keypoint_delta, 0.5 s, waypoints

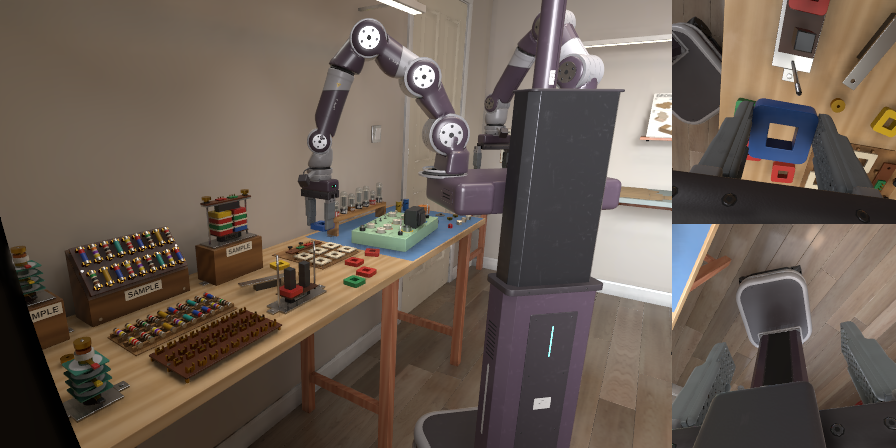R 536 195 1451, 0 100 0, 99 0 15, 94. L -44 295 1123, 0 100 1, -81 -1 58, 51. Base. Camera 498, 0 26 97, 100 0 0

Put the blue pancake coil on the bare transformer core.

R500500500 L453516457508500493490499503
